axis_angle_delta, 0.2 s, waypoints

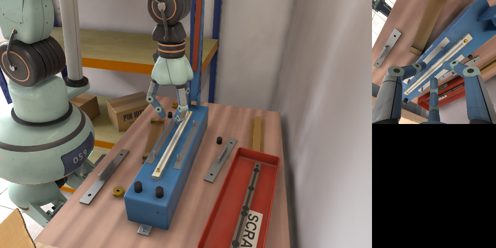R 361 16 134, 1 0 -100, 96 30 0, 38, tips 0 -27 146, 25 14 147, -23 13 147. Base. Camera 570 -490 453, -28 79 -54, 94 33 1

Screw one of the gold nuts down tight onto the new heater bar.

position: -2.1 2.4 0.0; rotation: 0.00 0.00 1.00 9.6; gripper: 2.3; thumb: 0.0 0.8 -0.3; index: -1.1 -0.6 -0.5; middle: 1.1 -0.6 -0.5
base: 0.0 0.0 0.0
